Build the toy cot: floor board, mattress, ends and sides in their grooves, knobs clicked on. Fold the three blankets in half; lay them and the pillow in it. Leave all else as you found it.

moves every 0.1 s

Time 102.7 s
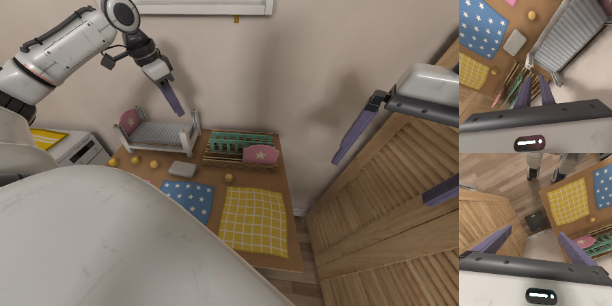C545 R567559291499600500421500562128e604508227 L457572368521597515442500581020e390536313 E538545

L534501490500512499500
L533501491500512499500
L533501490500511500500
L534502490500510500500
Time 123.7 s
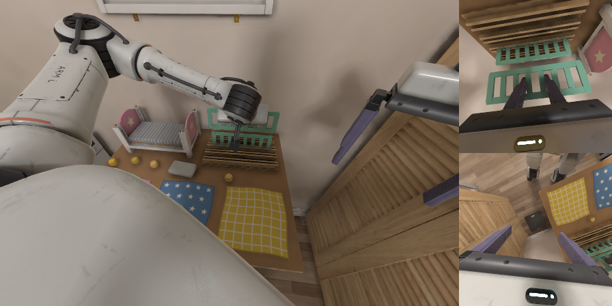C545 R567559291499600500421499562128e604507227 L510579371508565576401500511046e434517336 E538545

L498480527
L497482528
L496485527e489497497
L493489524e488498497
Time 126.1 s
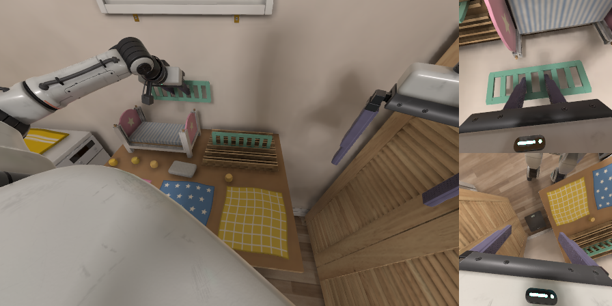C545 R567559291499600500421499562128e604508227 L447569405508564576401500511046e386541308 E538545

L470501504500500500500e491517485
L471500504e492512486
L471502504e493512486
L470505504
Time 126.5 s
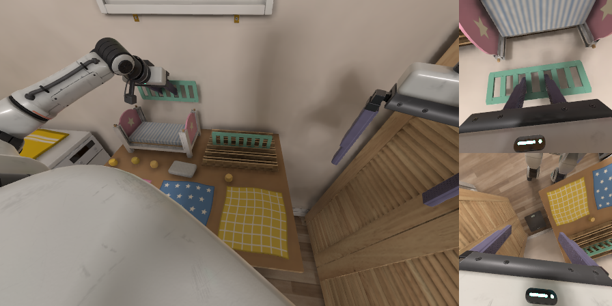C545 R567559291499600500421499562128e604508227 L434570407509564576401500512046e383548302 E538545

L471509504
L480513502
L492514501
L498513500
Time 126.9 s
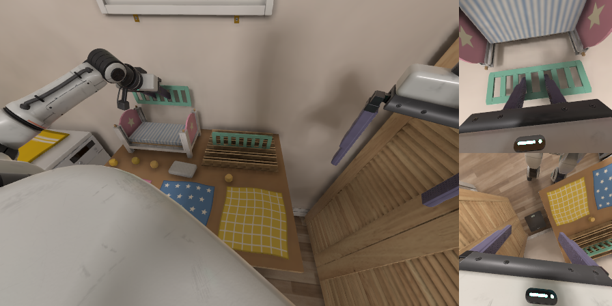C545 R567559291499600500421499562128e604508227 L427575408509564576401500511046e381551297 E538545

L500511500
L500506500
hold
hold
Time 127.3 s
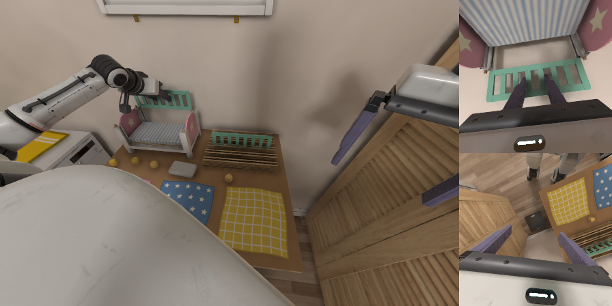C545 R567559291499600500421499562128e604508227 L427578408508564576401500511046e380551296 E538545

L500500500
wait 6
L500500499
L500500499500501500500
L500500498
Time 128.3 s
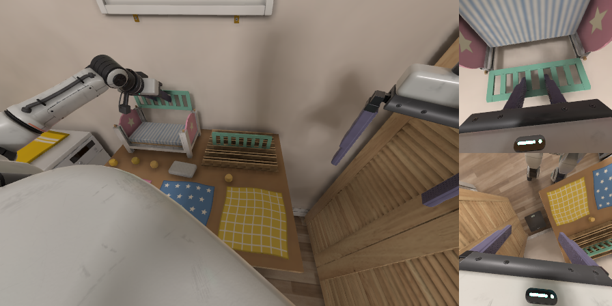C545 R567559291499600500421499562128e604508227 L427578408509564576401500512046e380552296 E538545

hold
L500502499
L500504500
L500505500
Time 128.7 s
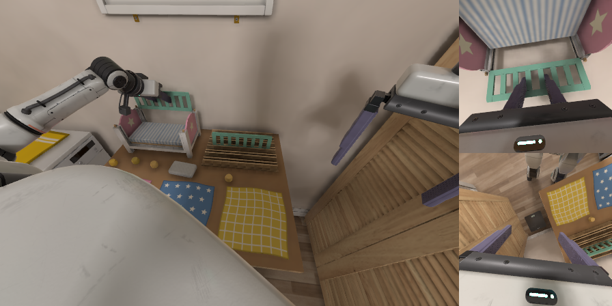C545 R567559291499600500421499562128e604508227 L427579407509564576401500512046e380552295 E538545

L500506500
L500506499
L500506500
L500506500
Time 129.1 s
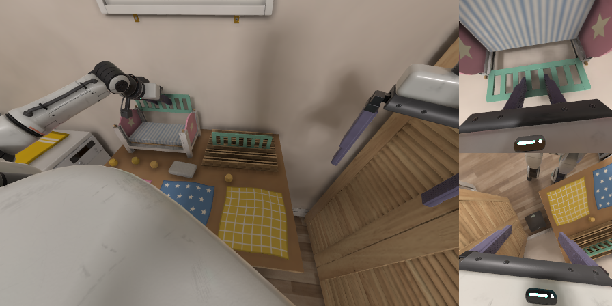C545 R567559291499600500421499562128e604508227 L427582407509564576401500512046e380552295 E538545

L500505500
L500505500
L500506500
L500506500e500504499
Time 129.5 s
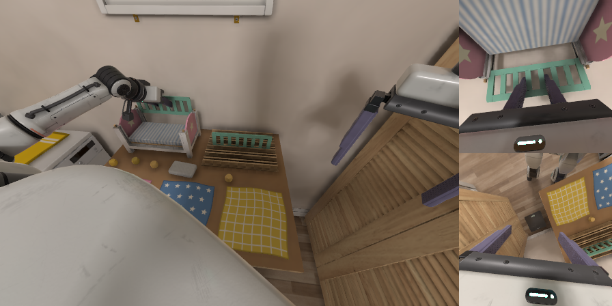C545 R567559291499600500421499562128e604508227 L427584407509564576401500512046e380552295 E538545

L500505500
L500505500
L500506500
L500506500
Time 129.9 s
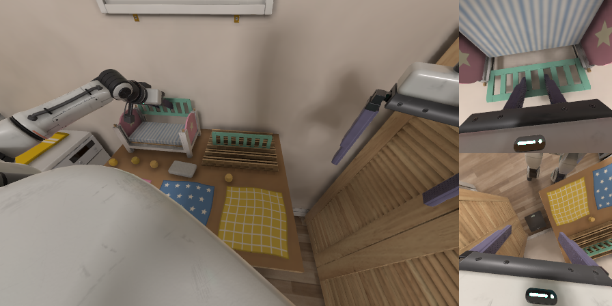C545 R567559291499600500421499562128e604507227 L427586407509564576401500512046e380553294 E538545

L500506500
L500505500
L500505500
L500506500
